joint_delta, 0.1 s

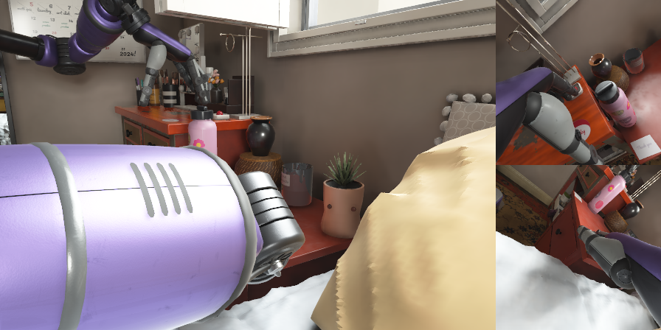R joints 18 66 -28 96 107 -47 -74, 659 -518 570, 19 11 -98, 37 91 18, 52, tips 97 182 130, 47 251 169, 7 268 178, -30 254 170, -69 215 149. L joints 84 31 -67 113 48 -99 70, 771 134 925, 0 0 -100, -100 0 0, 168, tips 26 19 216, 37 -182 218, 7 -183 219, -22 -184 213, -49 -181 180. Torso joints 332. Camera 398 -986 981, 49 84 -23, 86 -50 0

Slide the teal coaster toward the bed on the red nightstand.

R528508473515446488558484t500500500i501496504m501488512
